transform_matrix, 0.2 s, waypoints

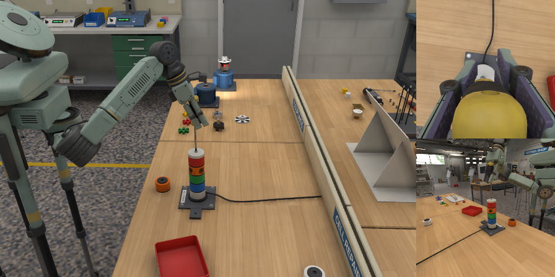R 732 -78 320, 42 2 -91, 14 -99 4, 26. Base. Camera 838 -1132 848, -7 87 -49, 100 7 -2
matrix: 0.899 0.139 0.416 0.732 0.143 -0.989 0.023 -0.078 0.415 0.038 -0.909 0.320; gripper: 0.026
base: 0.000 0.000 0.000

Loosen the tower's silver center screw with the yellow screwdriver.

matrix: 0.861 0.305 0.406 0.733 0.293 -0.952 0.093 -0.075 0.415 0.038 -0.909 0.317; gripper: 0.000
